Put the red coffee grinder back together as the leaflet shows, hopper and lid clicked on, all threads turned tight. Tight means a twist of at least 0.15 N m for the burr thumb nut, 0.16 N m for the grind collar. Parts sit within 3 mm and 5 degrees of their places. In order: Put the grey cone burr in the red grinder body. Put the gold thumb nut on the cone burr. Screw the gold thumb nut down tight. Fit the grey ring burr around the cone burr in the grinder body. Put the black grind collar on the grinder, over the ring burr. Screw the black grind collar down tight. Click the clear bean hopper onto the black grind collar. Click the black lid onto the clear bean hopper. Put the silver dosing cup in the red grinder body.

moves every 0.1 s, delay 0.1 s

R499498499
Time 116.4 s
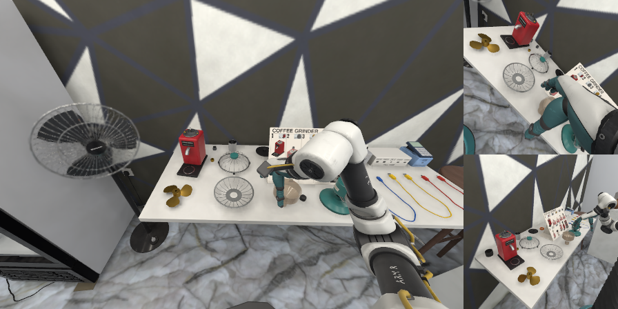C537 R533590334500600500476500597096t515488623i521606624m504606625r487607622l472604602e593596295

R499495499
R499489499e503489497
R498480498e502481495
R498472498501500500500e502474495
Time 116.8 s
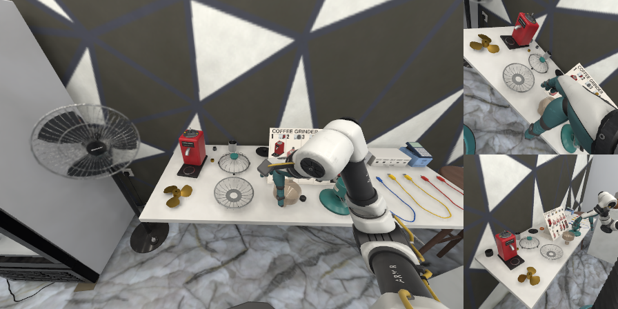C536 R533589334499600500476500597096t515488623i521606624m504606625r487607622l472604602e592596296

R498470498e500474498
R499472499e501475497
R499475500e502476496
R499478500e503477495
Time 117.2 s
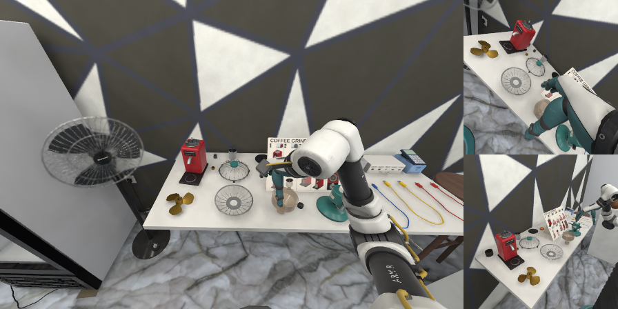C535 R532588337500600501476499597096t515488623i521606624m504606625r487607622l472604602e590598299

R498479500e502479495
R498483499e504480492
R498490499e505486492
Re506493494
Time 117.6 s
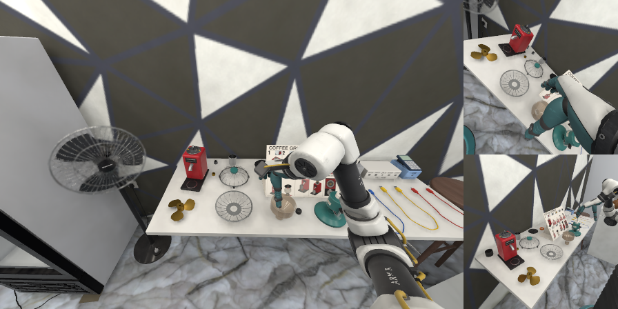C534 R531591339499600501476499597096t515488623i521606624m504606625r487607622l472604602e590598299

hold
R499499500
hold
hold
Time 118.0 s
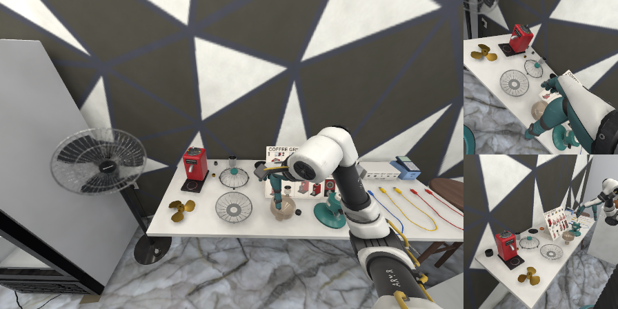C534 R531591339499600500476500597096t515488623i521606624m504606625r487607622l472604602e590599298

B500499502
B502497508
B505492518
B509487530
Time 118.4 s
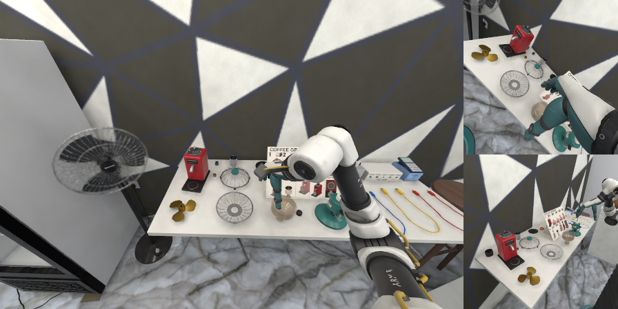C534 R532591339500600501476499597096t515488623i521606624m504606625r487607622l472604602e591599299

R500499502499500500500 B512482541
B515478551
B517474560
B520471568
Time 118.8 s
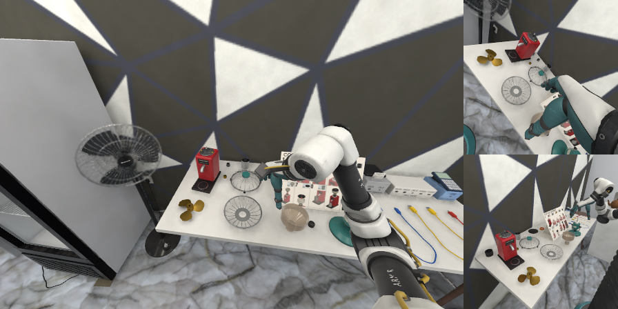C534 R532591339499600500476500597096t515488623i521606624m504606625r487607622l472604602e591598296

B522469574
B524467580
B524466583
B525466583
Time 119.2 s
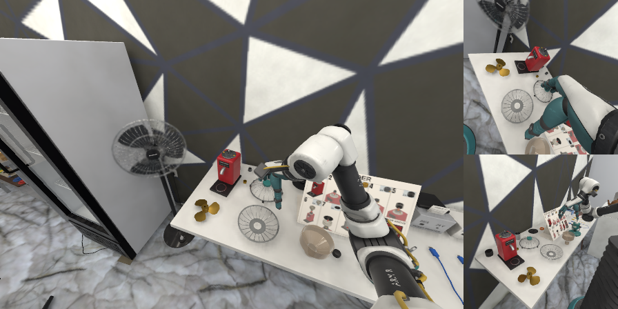C534 R531591339499600500476500597096t515488623i521606624m504606625r487607622l472604602e589599299

B525465584
B525466582
B523467579
B522469574
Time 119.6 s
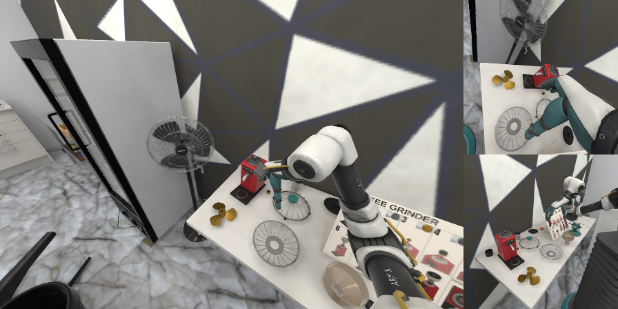C534 R531591339499600500476500597096t515488623i521606624m504606625r487607622l472604602e589599295

B519472568
B517475560
B514479550
B512482541
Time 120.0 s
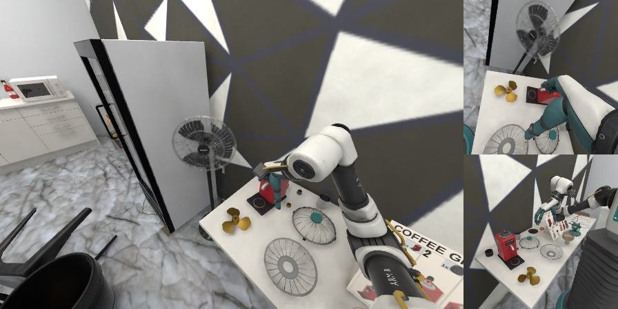C534 R531591339499600500476500597096t515488623i521606624m504606625r487607622l472604602e588599299

B509487530
B505492519
hold
R498498497
